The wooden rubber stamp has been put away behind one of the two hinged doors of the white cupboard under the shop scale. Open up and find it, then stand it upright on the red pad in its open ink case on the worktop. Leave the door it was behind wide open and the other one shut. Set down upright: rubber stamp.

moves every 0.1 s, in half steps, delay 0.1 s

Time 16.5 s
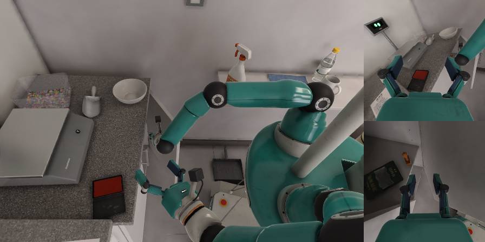C550 R478716413478564573596500529042e535624387 L487629318438508578572544554096e548558256

hold
hold
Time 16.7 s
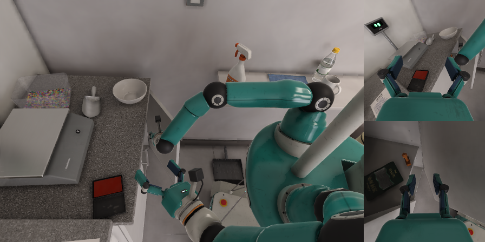C550 R478717413478564573596500529042e536625387 L487629318438508578572544554096e548558256

R513496507
R524496515
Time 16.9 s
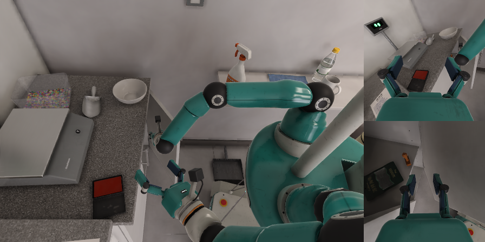C550 R479717413478564573596500529042e535624387 L487629318438508578572544554096e548558256

R531496520
R534498523
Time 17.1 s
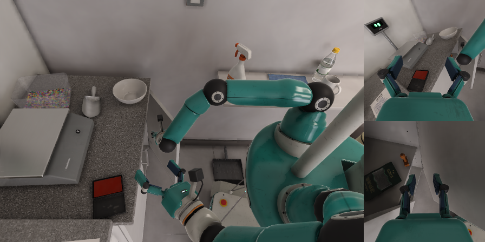C550 R482716415478564573596500529042e536622390 L487629318438508578572544554096e548558256

R542498530500498500500
R551496541500496500500
